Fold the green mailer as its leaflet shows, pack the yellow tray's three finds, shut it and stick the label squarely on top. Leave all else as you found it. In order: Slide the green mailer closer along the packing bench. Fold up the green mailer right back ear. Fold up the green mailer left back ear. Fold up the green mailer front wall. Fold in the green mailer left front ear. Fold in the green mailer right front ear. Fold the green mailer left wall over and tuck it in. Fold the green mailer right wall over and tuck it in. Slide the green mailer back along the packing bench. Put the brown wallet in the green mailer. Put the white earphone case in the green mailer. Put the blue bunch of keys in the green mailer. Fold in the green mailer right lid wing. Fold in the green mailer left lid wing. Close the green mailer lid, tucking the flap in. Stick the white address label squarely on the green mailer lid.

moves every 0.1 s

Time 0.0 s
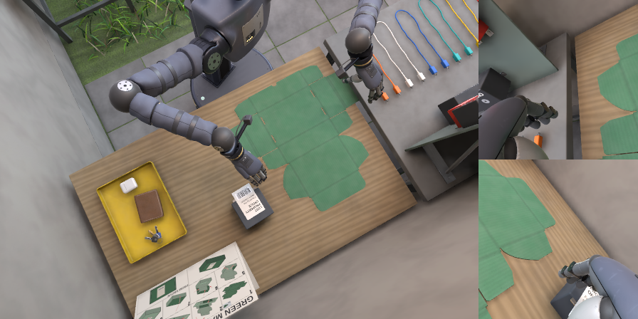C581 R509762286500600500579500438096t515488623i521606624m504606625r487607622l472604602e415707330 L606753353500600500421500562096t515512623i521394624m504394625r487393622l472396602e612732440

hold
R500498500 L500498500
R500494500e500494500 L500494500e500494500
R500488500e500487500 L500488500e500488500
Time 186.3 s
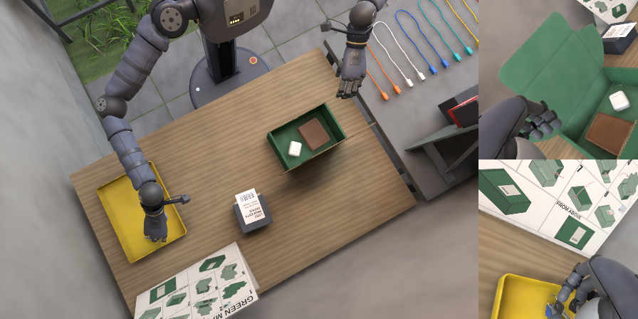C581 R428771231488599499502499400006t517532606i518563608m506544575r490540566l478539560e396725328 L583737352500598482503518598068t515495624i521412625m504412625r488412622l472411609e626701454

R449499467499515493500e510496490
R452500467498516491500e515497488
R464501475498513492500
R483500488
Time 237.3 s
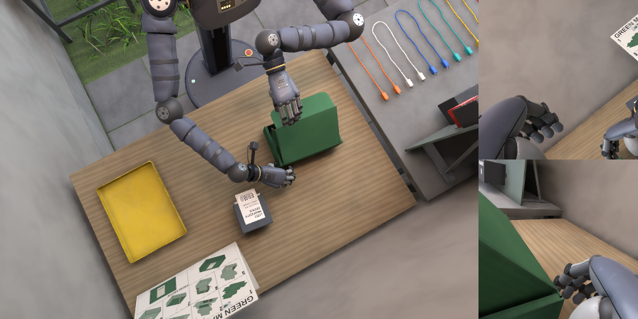C581 R541782286540586531588474459048t515514625i524574625m504580625r487580622l472583609e440739330 L532726321518587453470550581055t515488624i521418626m504417625r488418621l473416609e588720394

Rt501501499i497509501
Ri497504500
hold
hold
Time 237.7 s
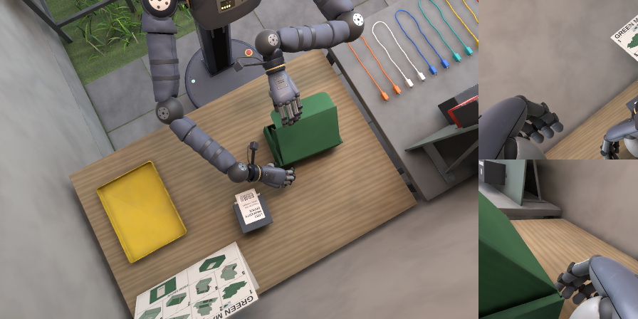C581 R541782286540586531588474459051t515514624i521580625m504580625r487580622l472583609e440739330 L532725321518586453470550581055t515488624i521418626m504418625r488418621l473416609e588720394

Rt501500500 L501502501
hold
hold
hold
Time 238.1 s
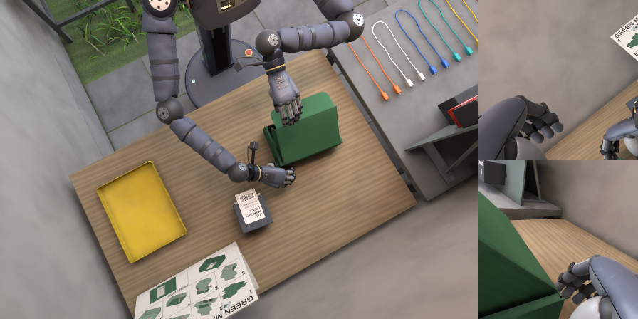C581 R541782286540586531588474459051t515514624i521580625m504580625r487580622l472583609e440739330 L532726321518586453470550581055t515488624i521418626m504418625r488418621l473416609e588720394

R497500504500501500500 L502509499512502504500t500504500i500496500m500497500r500496500l500496500
R494500508500502500500 L504518497524504507500
R492501509500502500500 L504521497529505509500
R493500508500502500500t499499500 L503522497528505509500t500501500e500492497
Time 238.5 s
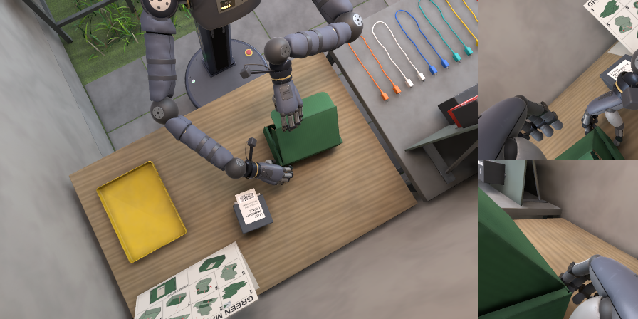C581 R539782289541586530587474457051t516514624i521580625m504580625r487580622l472583609e435740330 L533734321506598483471518594062t515492624i521415626m504415625r488414621l473412609e587721394

R495500505 L502526498521504507500e503490499
L502530499513502504500e503500502
L501530502506501502500
L499527505
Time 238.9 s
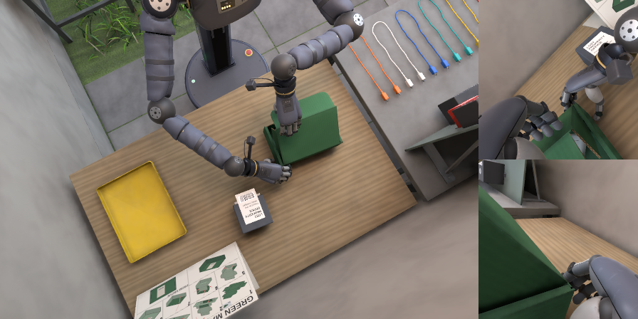C581 R538783290541586530586474456052t515513624i521580625m504580625r487580622l472583609e433740330 L534746322500600500473500596062t515492624i521415626m504415625r488414621l473412609e587720394

L498521507495500499500
L497517507489500497500
L498513506487500496500e505519513
L499511502487500497500
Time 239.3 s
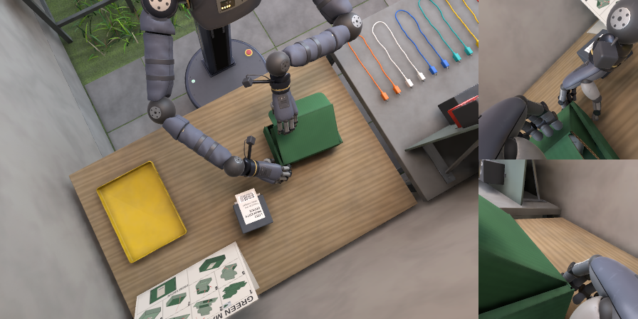C581 R538782290541586530586474457052t515513624i521580625m504580625r487580622l472583609e433740330 L533753324504599486474515595063t515493624i521415626m504415625r488414621l473412609e589728398

L502508496489500497500t500499500
L504507490492500498500t500498500
L505507487497500499500
L505509487501500500500r500501500l500501500
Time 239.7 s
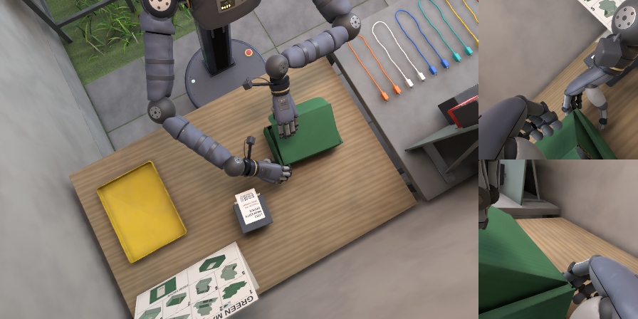C581 R538782290541586530586474456052t515513624i521581625m504580625r487580622l472583609e433740330 L534755320507597477474524594065t515495624i521415626m504415625r488414621l473412609e590731401

Ri501499500 L505509488503500501500t500492500i500502500m500501500
R500500501i501498500 L505508490503500501500t500489500i500504500m500502500r500506500l500506500
Ri501496500 L503504493
Lt499496500i500499500m500499500r500499500l500498500
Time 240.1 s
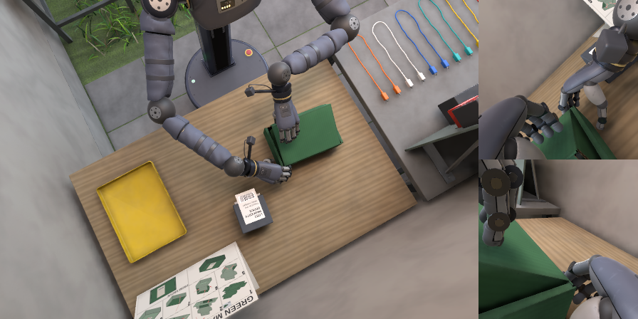C581 R538782290541586530586474456054t515513624i520584625m504580625r487580622l472583609e433740330 L535758316506598481474520595062t515494624i521418626m504417625r488419621l473418609e589731400

Ri501494500 L501500499t499496500m500499500
Ll500497500
Ri501493500 Lt499494501
Li500499500m500499500r500498500l500499500
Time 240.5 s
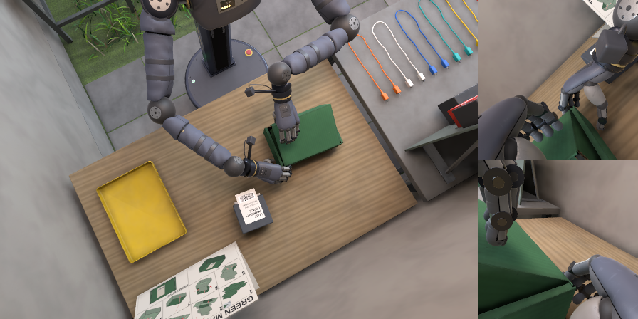C581 R538782290541586530586474456053t515513624i521583625m504580625r487580622l472583609e433740330 L535758316506598481474520595065t515496624i521416626m504416625r488415621l473413609e589731400

Ri502493500 L501500499501499501500t499493501
Ri502492500 L501499499503498501500t499492500i500499500
L502500496504498501500t499491500
Ri501492500 L502501494504499501500t500490500
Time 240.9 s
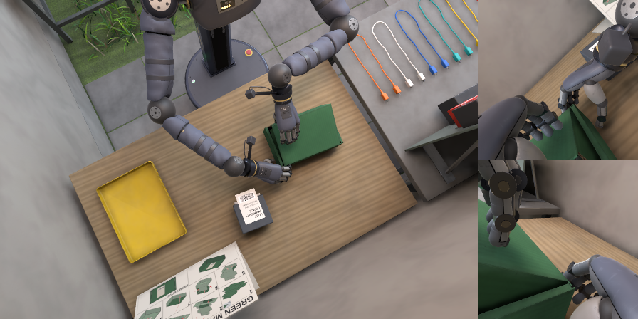C581 R538782290541586530586474456053t515513624i521582626m504580625r487580622l472583609e433740330 L536758316504599485472515595066t514496624i521415626m504415625r488414621l473412609e588731399

L502502494504500501500
L501504496504500501500t500489500
L500508500503500501500t500488500
Ri500492499 L499512503t501487500
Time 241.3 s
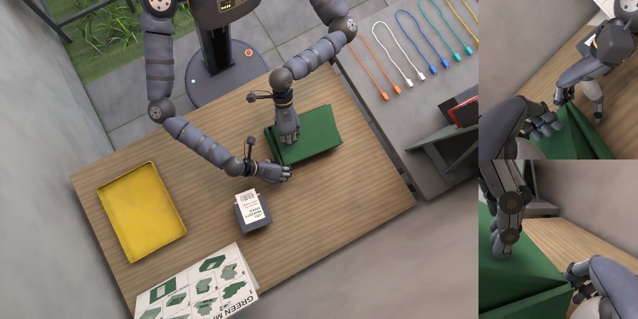C581 R538782289541586530586474456053t515513624i521581626m504580625r487580622l472583609e433740330 L536760315503600491472510596065t514495624i521415626m504415625r488414621l473412609e586731397

Ri500491499 L499513506496500499500
L498511507492500497500t501488500
L498508505493500498500t501488500
Ri501492499 Lt501493500m500501500r500503500l500503500
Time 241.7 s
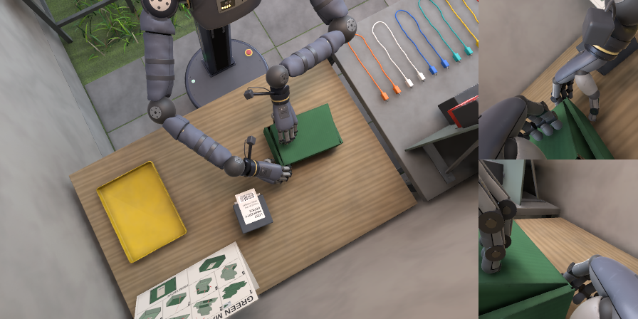C581 R538782290541586530586474456052t515513624i521580626m504580625r487580622l472583609e433740330 L535764318505598483473518595064t514492625i521414625m504413625r488414621l473412609e587734401

Li500503500m500502500r500505500l500505500
Lt501493500
L500501500i500503500
L498502504502500500500t501493500
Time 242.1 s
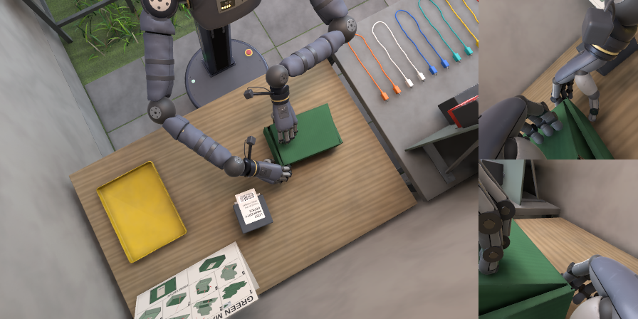C581 R538782290541586530586474456051t515513624i521579625m504580625r487580622l472583609e433740330 L535764318505598482473518594063t514493624i521415625m504414625r488418621l473417609e588735401

Ri500494499 L495504508505501501500t501494500e500497498
Ri500495499 L494506510509501502500i500502500
Ri500498499 L495507509511500503500t501493500
L497508507511500503500t500496500
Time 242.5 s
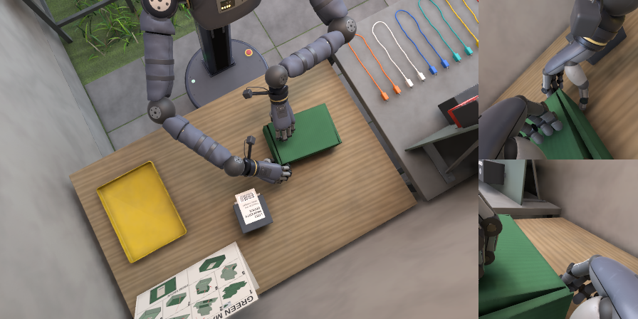C581 R538782290541586530586474456049t515513624i521575624m504580625r487580622l472583609e433740330 L532767322502600494473506596059t515488625i521416625m504413625r488419621l473417609e587734400

Ri500501500 L498509505510500503500t500497500i500503500m500504500r500503500l500502500
Ri500502501 L498508503508500502500t500501500i500501500m500502500r500495500l500495500
Ri500504501 L499507501505500502500t500505500i500498500m501500500l500497500
Ri500504501 L500505500503500501500i500497500l500498500
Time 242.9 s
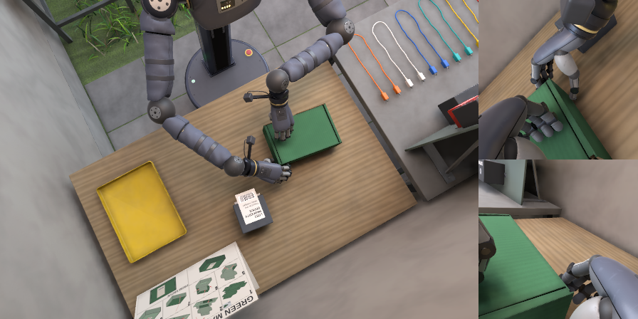C581 R538782290541586530586474457051t515513624i521577625m504580625r487580622l472583609e433740330 L532770323499600504473496596058t515488625i521417625m504415625r488415621l473414609e585734399

Li500497500l500498500
Li500497500
L500500499500500500500i500497500
Li500496500
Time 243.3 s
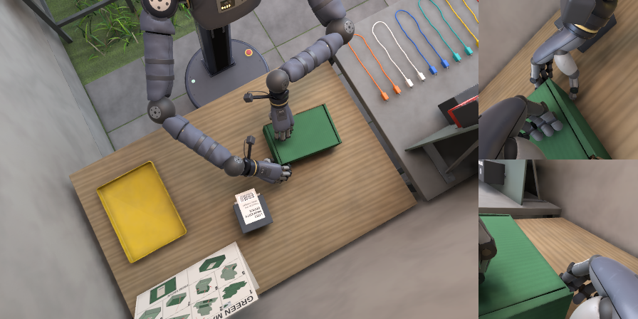C581 R538782290541586530586474457052t515513624i521580626m504580625r487580622l472583609e433740330 L532770323499600504473496596062t515492625i521415625m504415625r488414621l473412609e585734399

hold
hold
Lm499500500
Lt500499500i501500500m499501500r500502500l500501500
R493497496 L499494505493501498500t500496500i500505500m500504500r500504500l500504500
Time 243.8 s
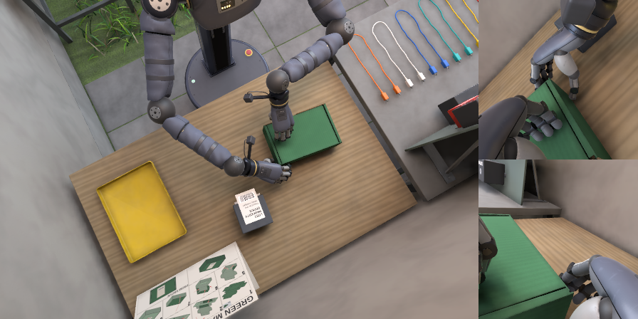C581 R538782290541586530586474457052t515513624i521580626m504580625r487580622l472583609e433740330 L532769323499600503473496596062t515491625i521413625m504415625r488415621l473413609e585734398

R483492491500501500500 L497484511484502496500t500495500i500507500m500505500r500505500l500505500
R472483488500502500500 L509477519483506498500t500489500i500512500m500512500r500512500l500511500
R465474489t500502500i500498500m500498500r501498500l500499500 L529476525489510503500t500489500i500511500m500511500r500511500l500510500
R464471498494504501500t500505500i500495500m500495500r501495500l500495500 L541480525495510505500t500495500i500503500m500501500r500505500l500505500e545488548
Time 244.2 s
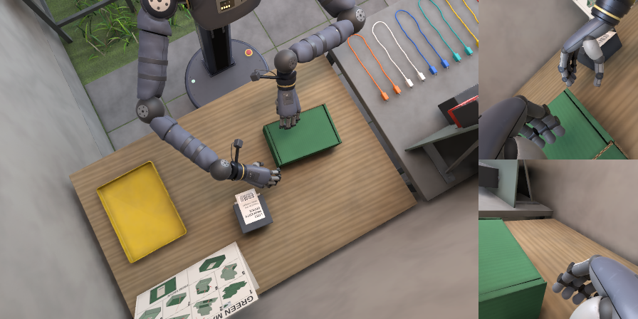C581 R525774285542586528585474455050t515514624i521579626m504579625r488579622l472582609e424737330 L539760331498599483483516597038t515480625i521426625m504427625r488427621l473424609e596734409

R469475510485509503500t500505500i500495500m500495500r500495500 L541485521498507505500t500501500i500501500m500501500l500499500
R472478518480512503500t500505500i500495500m500495500r500495500l500495500e444470508 L538488519498505503500t500499500i500502500m500501500r500501500l500502500
R479481513481512498500t500504500i500495500m500495500r500495500l500495500e458477509 L541488521498504502500t501487497i500508499m500506499
R491485503484511492500t500504500i500496500m500495500r500495500l500495500 L547487524498504502500t500499500i500501500m500501500
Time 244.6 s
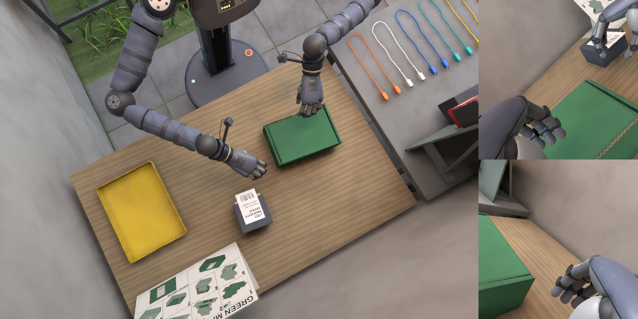C581 R514766289544590497577461449037t515520624i521572626m504572625r488572622l473575609e403727333 L556755340493598481489519598029t516474623i521431625m504429625r488428621l473426609e610729429

R505491496486510489500t500504500m500497500r500497500 L553488526497504502500t500491498i500504499m500503499
R515493492487509490500t500501500i500498500m500499500l500498500 L554489527497504501500t499504501i500498500m500500501
R523494491487510490500t500506499i500496499m500498499 L553489527497503500500
R528492490486512490500t500501500i500499500m500499500 L551489527497502500500
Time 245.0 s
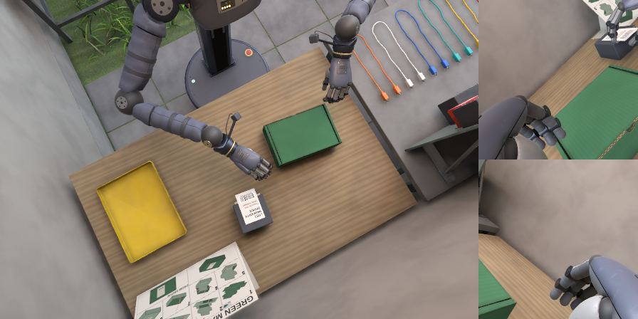C581 R522762285555579474562440449029t515524624i521568625m504569625r488570622l473573609e405740338 L578750351491597476494523597032t515476624i521429625m504429626r488428621l473426609e617720455

R535489490485514490500i500501500m500501500 L551490528498502500500
R542485491484515490500m500501500 L552490529498502500500
R547483497484515490500 L552491529497501499500
R548482503484515491500 L552492530497501498500
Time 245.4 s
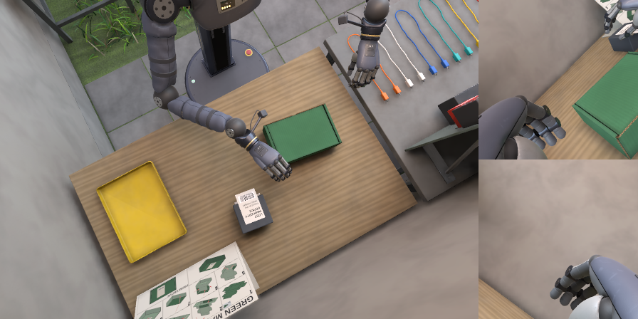C581 R540754282558561446541421454031t515523624i521570625m504570625r488570622l473572609e430764352 L600746363491596473497527596033t515477624i521429625m504429626r488428621l473426609e617709477

R539486509486513493500 L550493531497500498500
R527492514489511496500 L549493532497499497500
R514498511494507498500 L545494535496498495500
R505500505497503499500 L541495536496497493500
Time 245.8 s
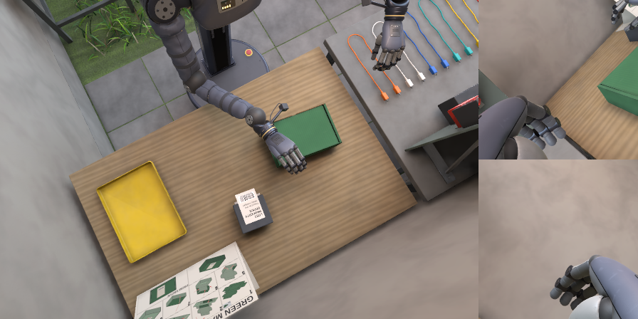C581 R550751285553550432531414460031t515523624i521570625m504570625r488570622l473572609e454774371 L621743378497594467496533594033t515477624i521429625m504429626r488428621l473426609e612699492

L527497526497497494500
hold
R500500499
hold
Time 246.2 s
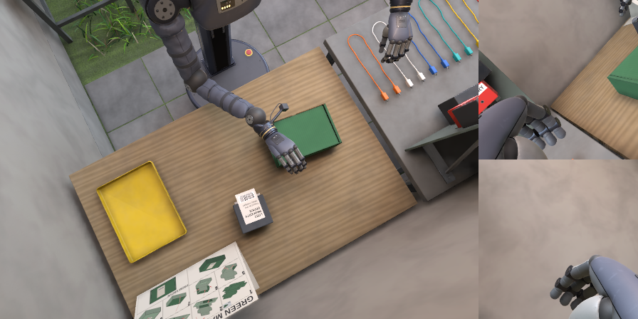C581 R550751285553550431530413461031t515523624i521570625m504570625r488570622l473572609e455775372 L626742382502594465496535594033t515477624i521429625m504429626r488428621l473426609e608695498

L500500500
hold
hold
R500499500
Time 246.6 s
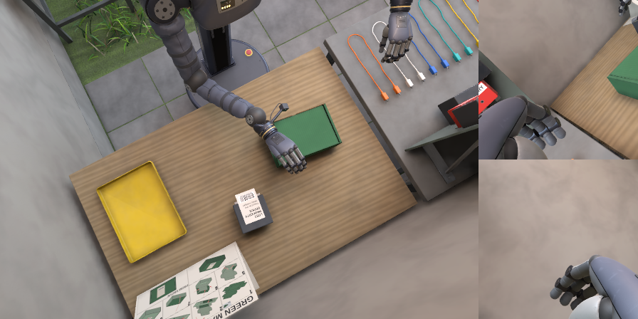C581 R550751285553550431531413461031t515523624i521570625m504570625r488570622l473572609e455775372 L626742382502594466496534594033t515477624i521429625m504429626r488428621l473426609e608695498

hold
hold
R499500501
hold
B500500497
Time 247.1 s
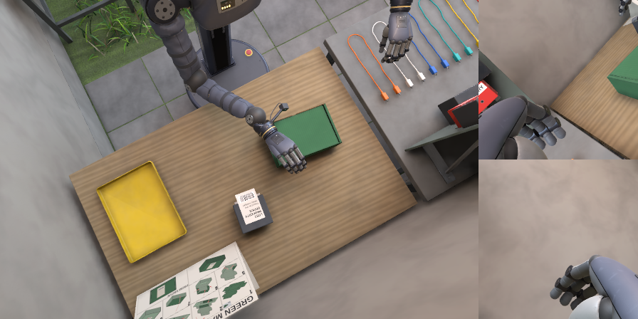C581 R550751286553550431531413461031t515523624i521570625m504570625r488570622l473572609e455775372 L626742382502594466496534594033t515477624i521429625m504429626r488428621l473426609e608695498

B500500486
B500500468
R498500498 L499500498 B500500450
B500500439
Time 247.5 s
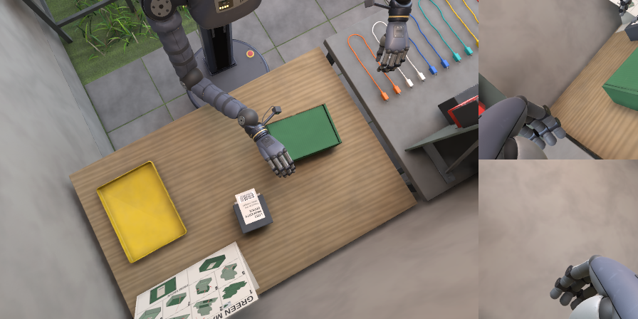C581 R537750281547550427527413458031t515523624i521570625m504570625r488570622l473572609e449775374 L620743370499594465503535594034t515477624i521429625m504429626r488428621l473427609e612695487

L498499498 B500500435
B500500438
B500500447
B500500461
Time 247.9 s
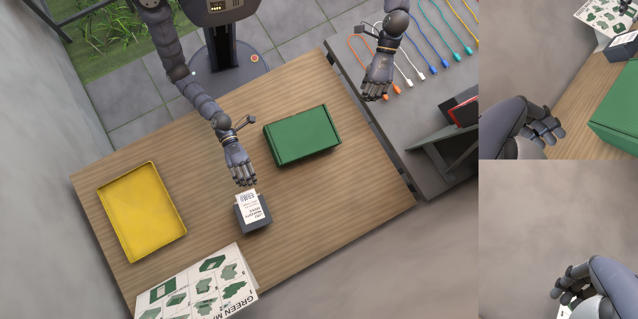C581 R505751272533550420519413454031t515523624i521570625m504570625r488570622l473572609e437775381 L604742346493594467520534592034t515477624i521429625m504429626r488428621l473426609e618695462

L501500501 B500500479
R501500501
R503500501 L502500502
R502500501
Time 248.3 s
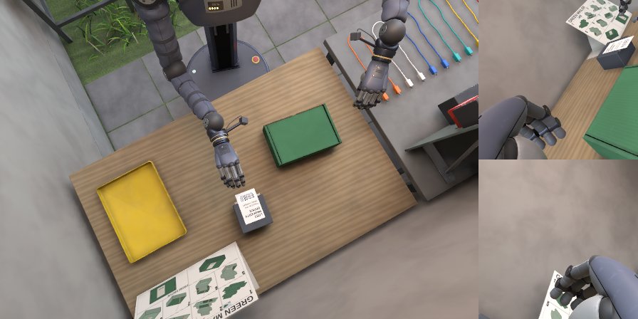C581 R499751272530550419517413453031t515523624i521570625m504570625r488570622l473572609e435775383 L601742341492594467524534591034t515477624i521429625m504429626r488428621l473427609e619695457

hold
hold
L499500500
hold
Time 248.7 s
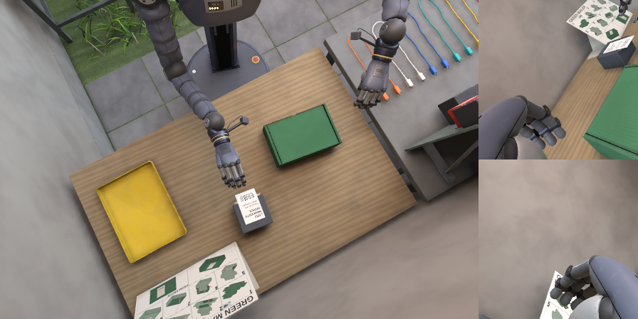C581 R500751272530550419517413453031t515523624i521570625m504570625r488570622l473572609e435775383 L601742341492594467524534591034t515477624i521429625m504429626r488428621l473427609e618695457

hold
hold
hold
hold
Re491498494
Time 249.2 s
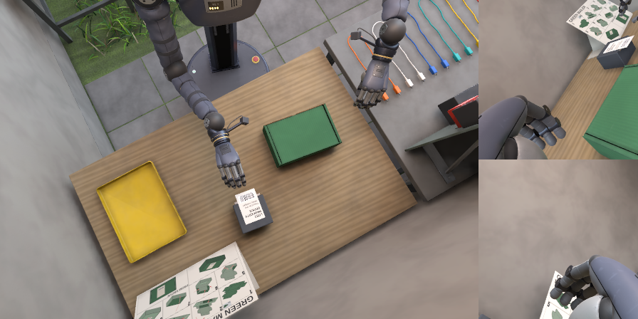C581 R500751272530550419517413453031t515523624i521570625m504570625r488570622l473572609e435775383 L601742342492594467524534591034t515477624i521429625m504429626r488428621l473427609e618695457

Re481496488
Re477493485
Re477491484
Re478490483
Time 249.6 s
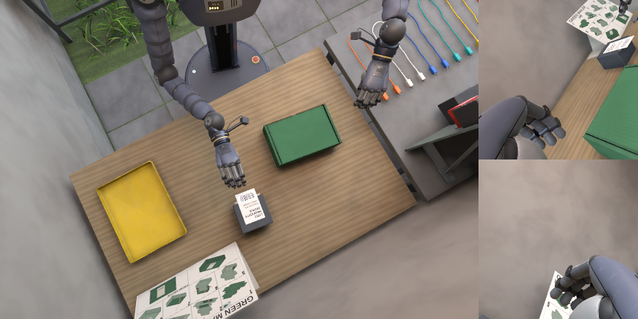C581 R500751272530550419518413453031t515523624i521570625m504570625r488570622l473572609e427772377 L601742342492594467524534591034t515477624i521429625m504429626r488428621l473427609e618694457

R495500499501503498500e485494489
R490502497501507496500e494497496
R499515498501507496500e502500499
R511533501501505497500e505500499
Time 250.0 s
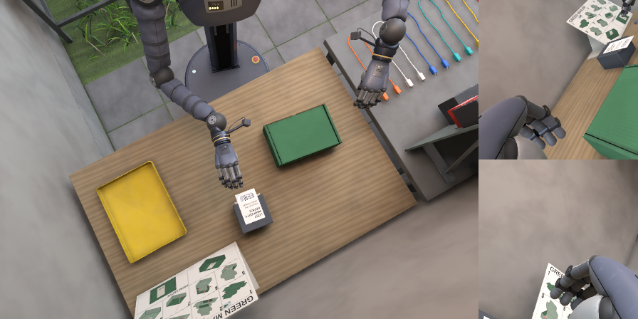C581 R498755271526550417510413451031t515523624i521570625m504570625r488570622l473572609e423770374 L601742342492594467524534591034t515477624i521429625m504429626r488428621l473427609e618695457

R510545502500498501500e497501502
R500547501498492505500e487501505
R495533501499492505500
R497513501
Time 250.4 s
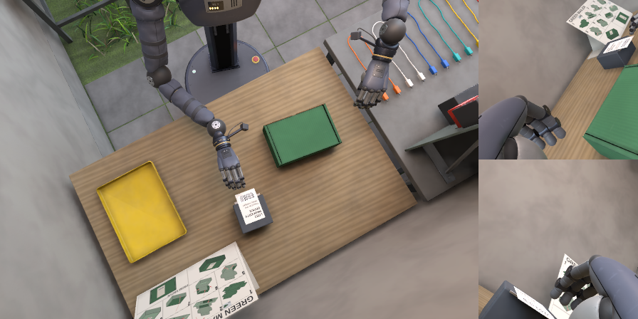C581 R499771272530550419518413454031t515523624i521570625m504570625r488570622l473572609e420771375 L601742341492594467524534591034t515477624i521429625m504429626r488428621l473427609e618695457

hold
hold
hold
hold
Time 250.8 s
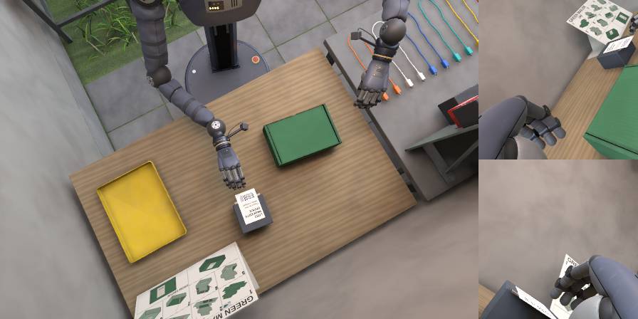C581 R500771272530550419518413453031t515523624i521570625m504570625r488570622l473572609e420771375 L601743342491594467524534591034t515477624i521429625m504429626r488428621l473427609e618695457

hold
R499500499
hold
hold
hold
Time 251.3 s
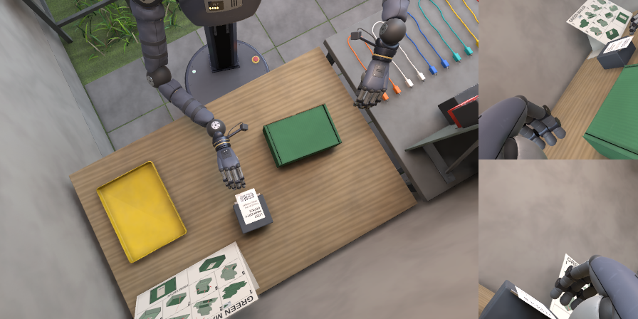C581 R499771271530550419518413453031t515523624i521570625m504570625r488570622l473572609e420771375 L601742342491594467524534591034t515477624i521429625m504429626r488428621l473427609e618695457

R504506489
R508511478
R510509474
R509504478
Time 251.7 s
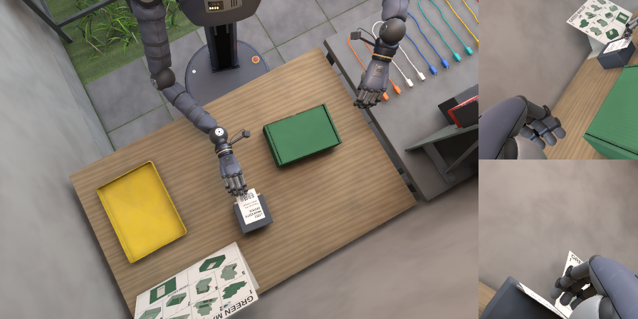C581 R502774264530550419518413453031t515523624i521570625m504570625r488570622l473572609e425768371 L601742342492594467524534591034t515477624i521429625m504429626r488428621l473427609e618695457

R506501487
hold
hold
Rt500504500i500496500m500497500r500496500l500496500
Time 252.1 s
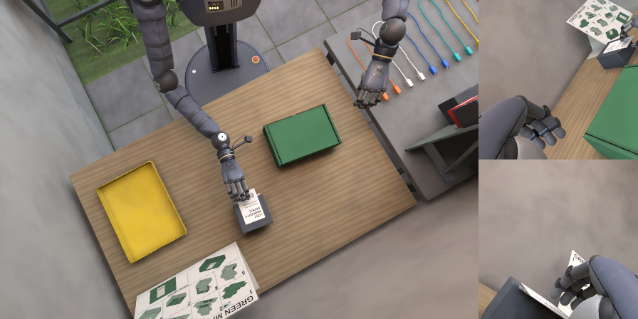C581 R504774261530550419518413453031t515523624i521570625m504570625r488570622l473572609e428767368 L601742342492594467524534591034t515477624i521429625m504429626r488428621l473427609e618695457

Rt500505500i500495500m500496500r500495500l500495500
Rt500505500i500495500m500496500r500495500l500495500
Rt500504500i500495500m500496500r500495500l500495500
Rt500504500i500495500m500496500r500495500l500495500
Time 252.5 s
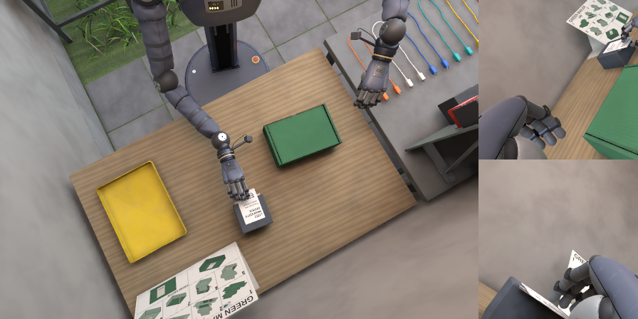C581 R504774261530550419518413453020t515529624i521564625m504565625r488564622l473566609e428767368 L601742342492594467524534591034t515477624i521429625m504429626r488428621l473427609e618695457

Rt500504500i500495500m500496500r500495500l500495500
Rt500504500i500495500m500496500r500495500l500495500
Rt500504500i500495500m500496500r500495500l500495500
Rt500504500m500496500r500495500l500495500
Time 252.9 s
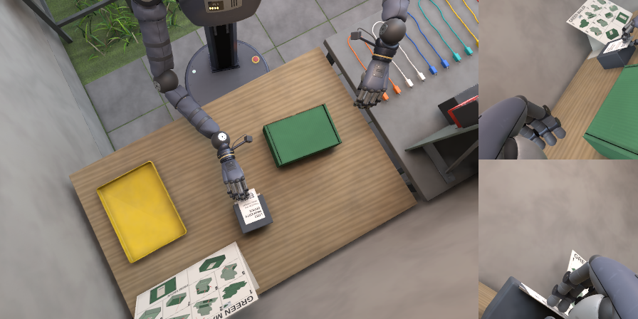C581 R504774261530550419518413453010t515534624i521558626m504560625r488558622l472560609e428767368 L601742342491594467524534591034t515477624i521429625m504429626r488428621l473427609e618695457

Rt500504500i500500499m500496500r500495500l500495500
Rt500504500m500496500r500495500l500495500
Rt500504500m500498500r500500499
Rt499504500m500501500r500500499
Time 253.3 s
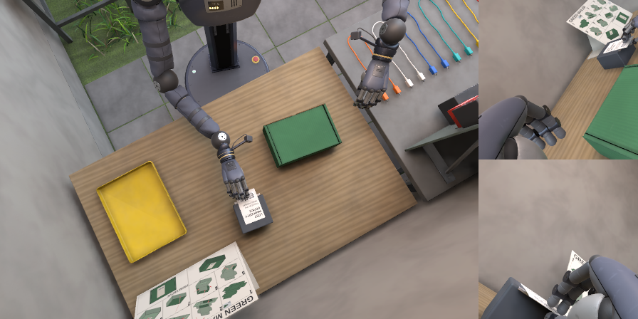C581 R504774261530550419518413453004t516538624i521558625m504557626r487554622l472554609e428767368 L601742342492594467524534591034t515477624i521429625m504429626r488428621l473427609e618695457

Rt499505500i500501501
Rt500505498i499499500m500497499l500501500
Rt501509496i499496498m500495498r500498499
Rt501512495i499493498m500494498r501497499
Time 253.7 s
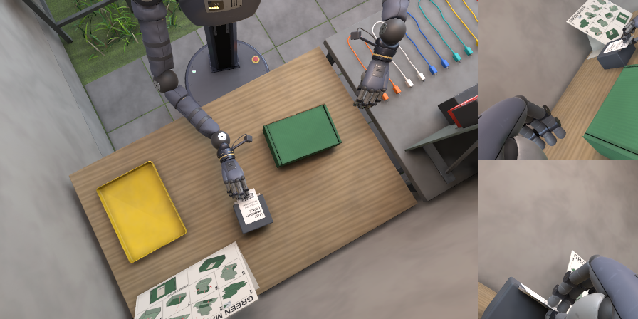C581 R504774261530550419518413454001t515542624i521558625m504558625r487555622l473554609e428767368 L601742342491594467524534591034t515477624i521429625m504429626r488428621l473427609e618695457

Rm500494498
Rt501509496
Rr500497499
hold
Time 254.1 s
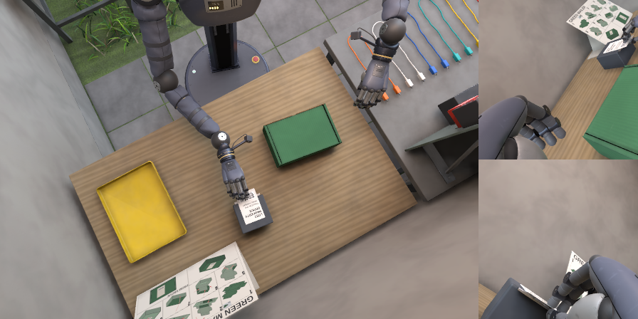C581 R504774261530549418518413454000t515543623i520556625m504557625r488555622l473554609e428767368 L601742342492594467524534591034t515477624i521429625m504429626r488428621l473427609e618695457

R499501500i500496498
R499497500
R500492500501500499500
R500481500501500499500
